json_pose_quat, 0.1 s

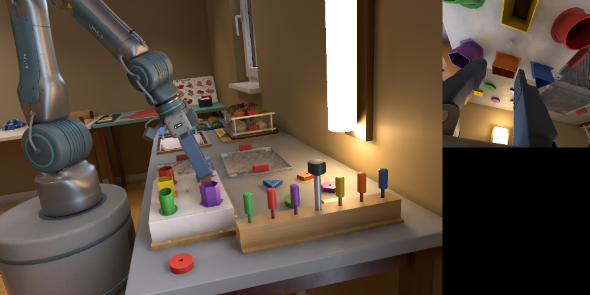R 359 -187 101, 33 -5 -94, 16 99 0, 54. Base. Camera 197 -886 336, 28 92 -26, 94 -32 -11
{"arm": {"position": [0.359, -0.187, 0.101], "rotation": [0.170, 0.079, 0.982, -0.013], "gripper": 0.054}, "base": [0.000, 0.000, 0.000]}

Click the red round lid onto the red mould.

{"arm": {"position": [0.349, -0.204, 0.132], "rotation": [0.157, 0.071, 0.985, -0.010], "gripper": 0.057}}
